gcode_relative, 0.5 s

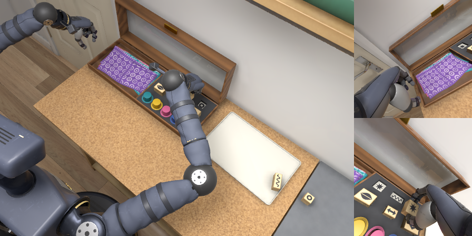R 648 -156 106, 0 0 -100, 100 -10 0, 31, tips 15 24 124, 23 70 125, 7 70 125, -10 42 56, -22 42 51. L 589 273 168, -1 -9 -100, -100 9 0, 19, tips 15 -23 124, 15 -70 126, 6 -43 74, -10 -41 66, -21 -39 60. Base. Camera 55 -492 1081, 43 27 -86, 57 -82 2

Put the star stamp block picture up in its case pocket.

T1 G91 G1 X39.4 Y87.5 Z-1.8 A0.2 B0.1 C-0.3 S16.5
T2 G91 G1 X0.0 Y0.0 Z0.0 A0.0 B0.0 C0.0 S18.3
